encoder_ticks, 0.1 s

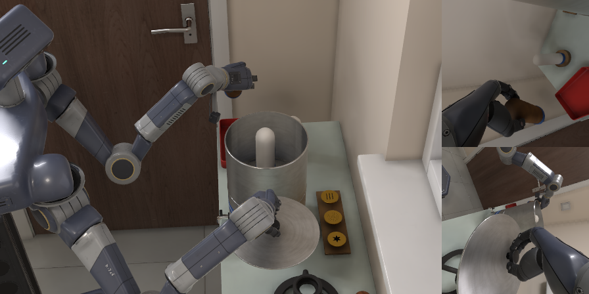R joints 60 64 -48 85 91 -93 -87, 527 -304 302, 50 2 -87, -4 100 0, 23, tips 15 27 124, 24 64 124, 6 66 125, -10 43 56, -22 41 51. L joints -36 49 33 86 -56 -73 -37, 618 237 280, 11 74 -67, -99 15 0, 39, tips 15 -20 124, 24 -74 126, 6 -74 125, -11 -43 56, -22 -41 51. Torso joints 554. Base. Camera 161 -1295 1569, 18 70 -69, 95 -30 -5
2736,2779,1505,3015,3078,989,1056,23,15,27,124,24,64,124,6,66,125,-10,43,56,-22,41,51,1643,2602,2426,3025,1411,1219,1628,39,15,-20,124,24,-74,126,6,-74,125,-11,-43,56,-22,-41,51,554,0,0,2048

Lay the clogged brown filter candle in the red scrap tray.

2736,2780,1505,3016,3079,989,1057,9,14,42,120,23,60,124,6,56,121,-10,42,56,-21,41,51,1637,2516,2464,3033,1470,1298,1631,24,16,-48,116,22,-59,122,5,-59,120,-10,-43,56,-21,-41,52,554,0,0,2048
